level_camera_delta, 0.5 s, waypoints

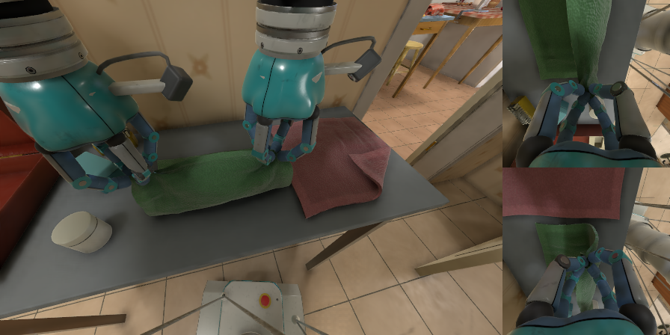R 33 172 174, -1 100 -1, -53 -1 -85, 1, tips 0 -3 120, 13 0 119, 0 11 118, -12 0 120. L -153 173 135, -1 100 -1, 85 1 -53, 2, tips 0 15 121, 13 0 120, 0 0 120, -13 0 120. Base. Head 2 50. Camera 1073, 0 77 64, 100 0 0

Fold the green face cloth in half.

R491539561501501501499t500520485i475500482m500478485r529500478 L491539563501502500498t500479486i474500480m500528474r527500480 B500500500
